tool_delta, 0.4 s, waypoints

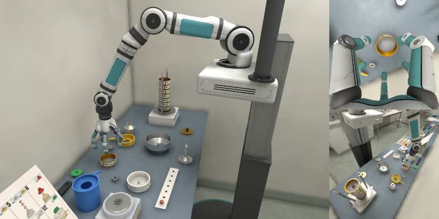R -275 634 985, 1 100 0, -97 1 24, 103, tips 0 -60 146, 56 -18 147, 35 48 146, -35 48 146, -56 -18 146. Base. Camera 749, 0 41 91, 100 -1 0

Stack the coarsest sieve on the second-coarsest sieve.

R509505532499501500501t500500500i500500500m500501500r500500500l500500500 B500500500
